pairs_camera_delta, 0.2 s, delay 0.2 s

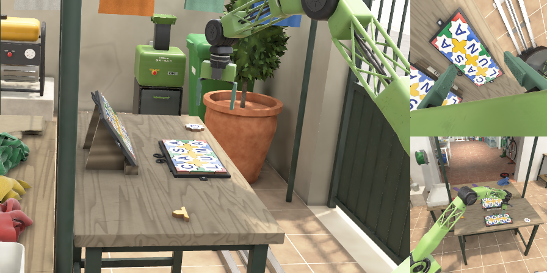R 34 -111 2128, -10 95 29, 98 14 -13, 104. Base. Camera 699, 9 -95 -29

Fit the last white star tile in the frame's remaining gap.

done
